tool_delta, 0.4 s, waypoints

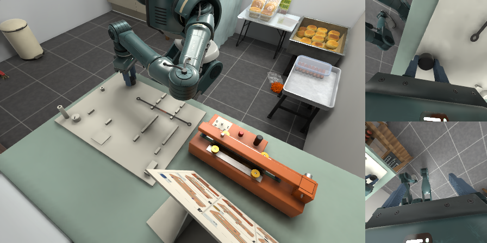R -424 293 935, 0 100 0, -55 0 83, 110. L -208 534 640, -1 100 0, -32 -1 -95, 36. Base. Camera 561, 2 79 62, 100 -2 0

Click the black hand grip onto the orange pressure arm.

R500500500 L535519447501501501464 B500500500
